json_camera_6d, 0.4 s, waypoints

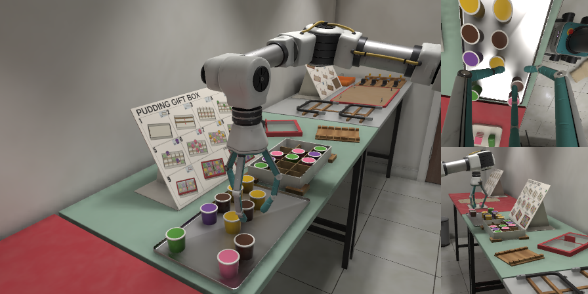R 63 138 726, 5 93 37, 58 27 -76, 51, tips 0 -32 199, 28 16 200, -28 16 199. Base. Camera 482, -4 -93 -37
{"arm": {"position": [0.063, 0.138, 0.726], "rotation": [0.810, -0.251, 0.530, 0.584, 0.272, -0.764], "gripper": 0.051, "thumb": [0.000, -0.032, 0.199], "index": [0.028, 0.016, 0.200], "middle": [-0.028, 0.016, 0.199]}, "base": [0.000, 0.000, 0.000]}

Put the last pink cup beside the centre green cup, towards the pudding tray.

{"arm": {"position": [0.015, 0.183, 0.636], "rotation": [0.852, -0.226, 0.472, 0.521, 0.292, -0.802], "gripper": 0.052, "thumb": [0.000, -0.032, 0.199], "index": [0.028, 0.016, 0.199], "middle": [-0.028, 0.016, 0.199]}, "base": [0.000, 0.000, 0.000]}
